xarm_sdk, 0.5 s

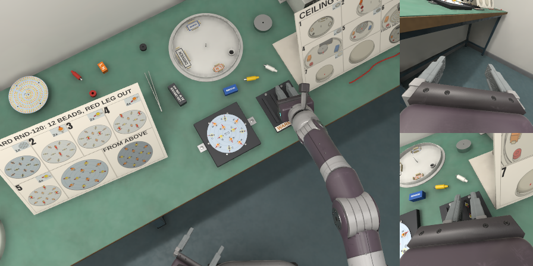R 728 -39 838, 77 20 -60, 25 -97 0, 22. L 289 205 738, 82 -51 -26, -53 -85 2, 94. Base. Camera 238 216 2218, 25 0 -97, -2 -100 0
right.set_servo_cartesian([727.9, -39.1, 837.9, 179.7, -52.8, 14.7])
right.set_gripper_position(201)
left.set_servo_cartesian([289.3, 205.0, 738.0, 176.3, -74.6, -28.1])
left.set_gripper_position(850)
base.move(0.0, 0.0, 0.0)

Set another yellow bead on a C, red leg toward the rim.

right.set_servo_cartesian([726.9, -36.3, 832.1, 179.8, -52.8, 14.4])
left.set_servo_cartesian([289.1, 205.0, 738.0, 176.3, -74.6, -28.1])
